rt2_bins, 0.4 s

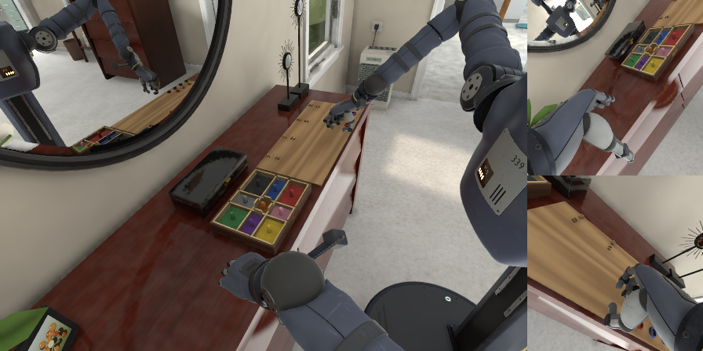R 386 -520 832, 1 0 -100, 95 -30 0, 17, tips 17 24 107, 17 69 108, 6 44 74, -10 40 66, -21 39 60. L 539 225 951, 0 0 -100, -77 64 0, 96, tips 15 12 123, 21 -106 124, 4 -106 125, -13 -107 122, -28 -104 102. Base. Camera 443 475 1461, 19 -73 -65, -98 -18 -9

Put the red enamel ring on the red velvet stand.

0 103 63 124 128 128 127 208 128 128 128 128 128 128 128 128 128 128 128 128 128 128 128 128 128 128 128 128 128 0 128 128 128 128 128 128 128 128 128 128 128 128 128 128 128 128 128 128
